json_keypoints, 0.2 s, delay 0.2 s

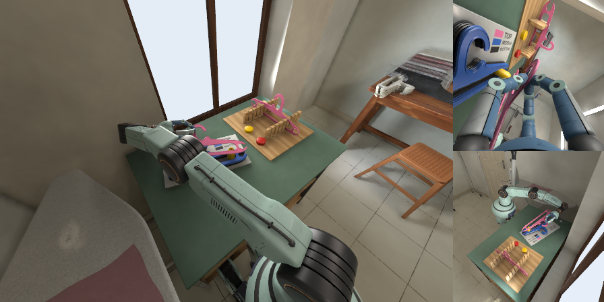R 589 -58 160, -23 -93 -28, -15 -25 96, 1, tips 0 -10 147, 5 5 146, -6 5 146. Base. Camera 40 163 668, 52 -40 -75, -61 -80 0
{"arm": {"points": [616.2, 54.0, 193.9, 590.6, -55.2, 150.1, 587.5, -60.5, 170.0], "thumb": [0.0, -10.0, 146.8], "index": [4.7, 5.5, 146.1], "middle": [-6.4, 4.7, 146.0]}, "base": [0.0, 0.0, 0.000]}

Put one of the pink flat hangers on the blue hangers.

{"arm": {"points": [606.7, 57.0, 150.0, 591.0, -50.7, 98.4, 584.6, -56.7, 117.1], "thumb": [0.0, 3.9, 139.6], "index": [-8.9, -5.0, 135.9], "middle": [9.0, -5.2, 135.6]}, "base": [0.0, 0.1, 0.000]}
